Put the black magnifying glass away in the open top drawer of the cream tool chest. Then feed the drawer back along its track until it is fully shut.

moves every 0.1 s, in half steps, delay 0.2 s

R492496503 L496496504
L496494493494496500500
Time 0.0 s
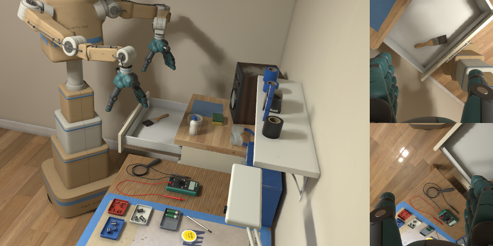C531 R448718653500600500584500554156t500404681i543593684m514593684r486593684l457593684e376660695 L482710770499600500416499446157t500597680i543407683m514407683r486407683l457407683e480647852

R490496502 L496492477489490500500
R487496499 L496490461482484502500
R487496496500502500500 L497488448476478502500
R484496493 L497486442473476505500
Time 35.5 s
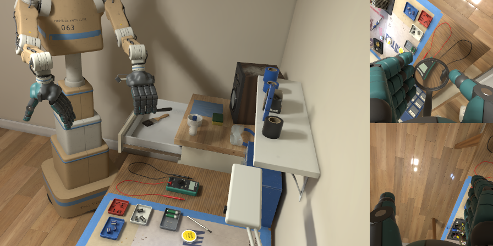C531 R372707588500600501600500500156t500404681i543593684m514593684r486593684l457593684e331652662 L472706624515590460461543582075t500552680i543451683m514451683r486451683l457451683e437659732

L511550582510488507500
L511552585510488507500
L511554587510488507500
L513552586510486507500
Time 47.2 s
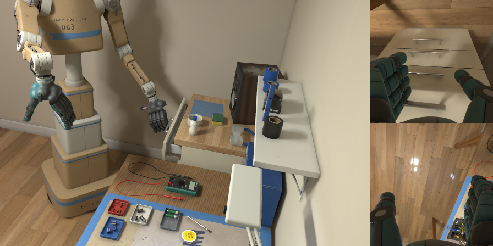C531 R372707588500600500600500500156t500404681i543593684m514593684r486593684l457593684e333649661 L505809759546587482523507597101t500565681i543439683m514439683r486439683l457439683e425711824

L548494493507494493500
L531494496507496496500
L521494498
L508496500501498499500
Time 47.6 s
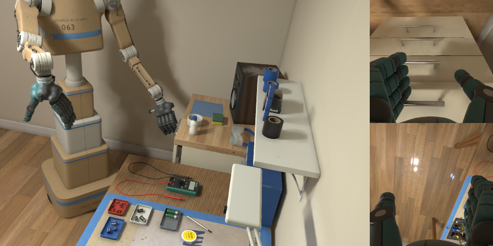C531 R372707588500600500600500500156t500404681i543593684m514593684r486593684l457593684e333649661 L517809757551585489521500598101t500565681i543439683m514439683r486439683l457439683e432710816

hold
hold
hold
hold
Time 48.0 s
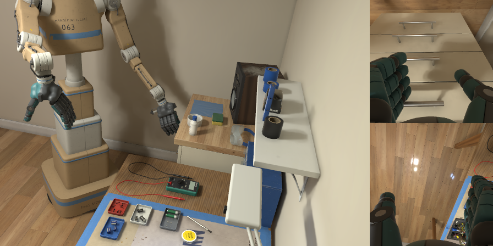C531 R372707588500600500600500500156t500404681i543593684m514593684r486593684l457593684e333649661 L518809757552585490520500598101t500565681i543439683m514439683r486439683l457439683e433710815

hold
L497496500
L496496499
hold
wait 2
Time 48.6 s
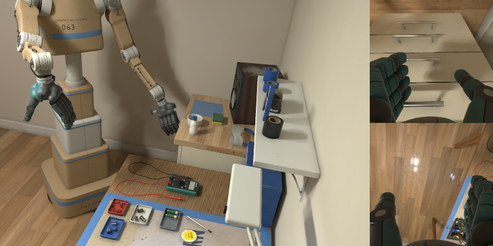C531 R372707588500600500600500500156t500404681i543593684m514593684r486593684l457593684e333649661 L518809757552585490520500598101t500565681i543439683m514439683r486439683l457439683e433710814

L501496501
L506496500
L510496498
L510496498
L508494500
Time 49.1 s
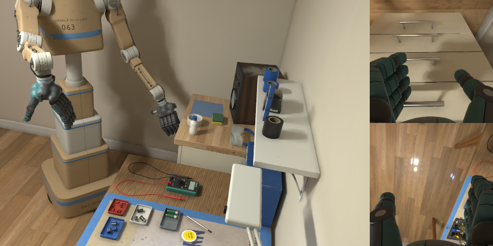C531 R372707588500600500600500500156t500404681i543593684m514593684r486593684l457593684e333649661 L519809756552585490520500598101t500565681i543439683m514439683r486439683l457439683e434710813

L508494500
L510494498
L510494498
L513494498
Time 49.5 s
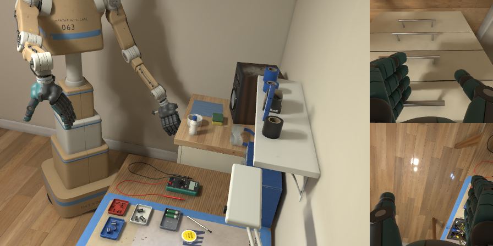C531 R372707588500600500600500500156t500404681i543593684m514593684r486593684l457593684e333649661 L521809756552585490520500598101t500565681i543439683m514439683r486439683l457439683e436709812

L517494497
L497496500
hold
L500496500
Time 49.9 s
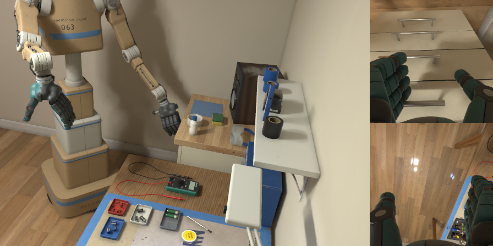C531 R372707588500600500600500500156t500404681i543593684m514593684r486593684l457593684e333649661 L521809756552584489521500598101t500565681i543439683m514439683r486439683l457439683e436709813

R496496507
hold
hold
L485494505
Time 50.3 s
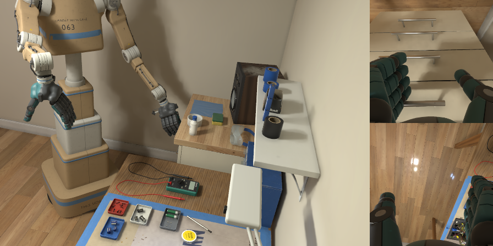C531 R372707588500600500600500500156t500404681i543593684m514593684r486593684l457593684e333650661 L521809756552585489521500598101t500565681i543439683m514439683r486439683l457439683e436709812

L465492508
L447488513
L437484515
L428476515
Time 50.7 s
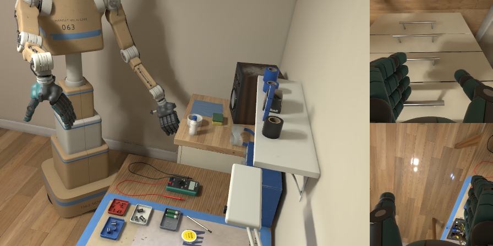C531 R372707588500600500600500500156t500404681i543593684m514593684r486593684l457593684e333650661 L513807758552585490520500598101t500565681i543439683m514439683r486439683l457439683e431711817

L430468516
L435464513
L445464512
L458466510
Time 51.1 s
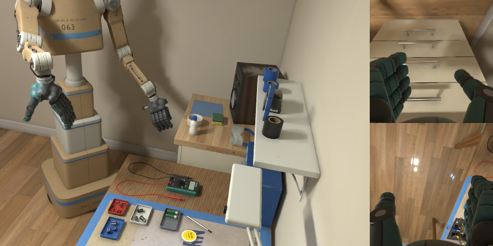C531 R372707588500600500600500500156t500404681i543593684m514593684r486593684l457593684e333649661 L500801760552585490520500598101t500565681i543439683m514439683r486439683l457439683e417713826

L468472508
L482484505
hold
hold
